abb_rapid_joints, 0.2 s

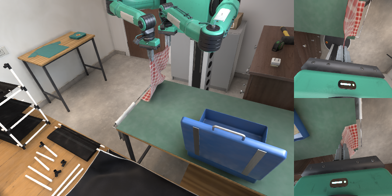R joints 98 13 -95 95 -83 85 -110, 545 40 1105, -1 0 -100, 18 -98 -1, 2. L joints 85 17 -82 130 91 -98 123, 340 3 1104, 0 0 -100, 19 -98 0, 2. Torso joints 731. Base. Camera 1196 707 1610, -50 -58 -65, -69 72 -11
T_ROB_R: MoveAbsJ [97.6,13.2,-95.5,94.5,-82.6,85.5,-109.7], vmax, fine, tool0;
T_ROB_R: g_MoveTo 1.9;
T_ROB_L: MoveAbsJ [85.3,17.0,-81.9,129.9,90.8,-98.1,123.5], vmax, fine, tool0;
T_ROB_L: g_MoveTo 1.9;
Set_torso [730.6];
Set_base [0.0,0.0,0.0];

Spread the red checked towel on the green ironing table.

T_ROB_R: MoveAbsJ [97.3,13.1,-96.0,94.5,-83.0,85.1,-109.6], vmax, fine, tool0;
T_ROB_R: g_MoveTo 0.4;
T_ROB_L: MoveAbsJ [84.7,17.2,-82.4,129.9,89.9,-97.9,123.2], vmax, fine, tool0;
T_ROB_L: g_MoveTo 0.0;
Set_torso [754.4];
